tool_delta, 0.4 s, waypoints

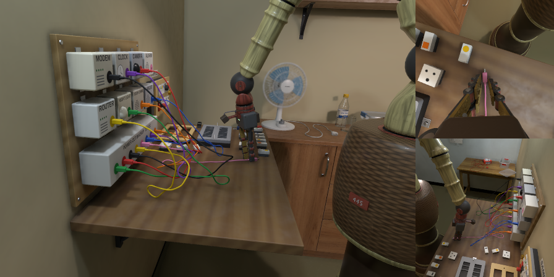R 179 381 985, 20 98 5, 25 0 -97, 18. Base. Camera 405, 1 31 95, 100 -4 0

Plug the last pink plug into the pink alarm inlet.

R500500502500499500482 B500500500
